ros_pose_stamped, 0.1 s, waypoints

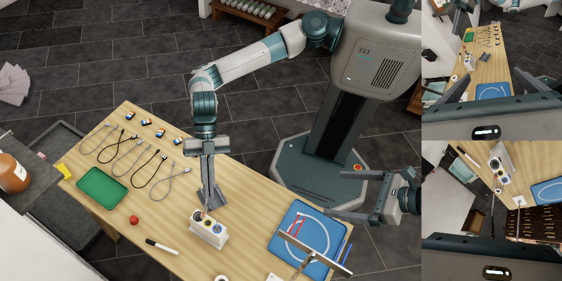R 771 -353 297, 63 32 -71, -56 82 -13, 3. L 632 -16 310, -9 -79 -61, -99 13 -1, 128. Camera 1141 -160 1133, -53 -26 -81, -41 91 -2
right_pose: {position: {x: 0.7712, y: -0.3530, z: 0.2972}, orientation: {x: -0.298, y: 0.874, z: 0.055, w: 0.379}}
right_gripper: {position: 0.0032}
left_pose: {position: {x: 0.6320, y: -0.0160, z: 0.3102}, orientation: {x: 0.591, y: -0.675, z: 0.296, w: 0.328}}
left_gripper: {position: 0.1280}

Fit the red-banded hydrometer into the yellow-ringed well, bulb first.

right_pose: {position: {x: 0.7845, y: -0.3565, z: 0.2926}, orientation: {x: -0.248, y: 0.890, z: 0.099, w: 0.369}}
right_gripper: {position: 0.0001}
left_pose: {position: {x: 0.6317, y: -0.0154, z: 0.3104}, orientation: {x: 0.590, y: -0.675, z: 0.297, w: 0.328}}
